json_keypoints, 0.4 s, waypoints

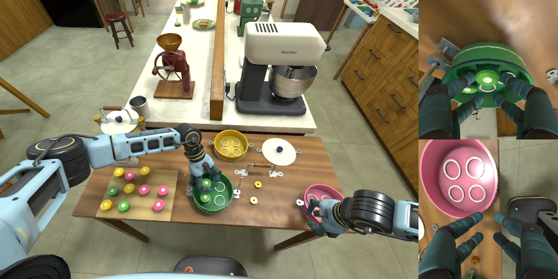R 292 -323 84, 17 -1 -98, -98 6 -17, 15, tips 19 -16 131, 19 16 131, -19 16 131, -19 -16 131. L 394 21 57, -31 -31 -90, 71 -70 0, 33, tips 19 23 131, 19 -26 132, -19 -14 129, -19 15 129. Base. Head 4 53. Camera 128 3 683, 60 4 -80, 6 -100 0
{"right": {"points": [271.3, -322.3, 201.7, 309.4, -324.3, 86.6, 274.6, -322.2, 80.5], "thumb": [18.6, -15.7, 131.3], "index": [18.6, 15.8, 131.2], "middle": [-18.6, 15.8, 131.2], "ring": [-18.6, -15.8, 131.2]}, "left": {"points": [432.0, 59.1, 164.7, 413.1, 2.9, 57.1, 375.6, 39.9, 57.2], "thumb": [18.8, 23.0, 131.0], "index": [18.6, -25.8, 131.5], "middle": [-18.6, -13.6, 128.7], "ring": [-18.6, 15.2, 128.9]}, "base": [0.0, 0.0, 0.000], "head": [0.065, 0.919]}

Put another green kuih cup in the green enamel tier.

{"right": {"points": [271.6, -321.8, 201.3, 310.4, -323.8, 86.3, 274.3, -321.7, 80.0], "thumb": [18.6, -16.1, 131.4], "index": [18.6, 15.9, 130.6], "middle": [-18.6, 15.9, 130.6], "ring": [-18.6, -15.9, 130.6]}, "left": {"points": [431.2, 59.8, 160.6, 416.6, -0.3, 53.1, 372.0, 43.4, 52.9], "thumb": [18.8, 28.8, 130.3], "index": [18.6, -31.7, 130.8], "middle": [-18.6, -19.7, 128.7], "ring": [-18.6, 21.3, 128.9]}, "base": [-0.4, 0.7, 0.001], "head": [0.064, 0.918]}
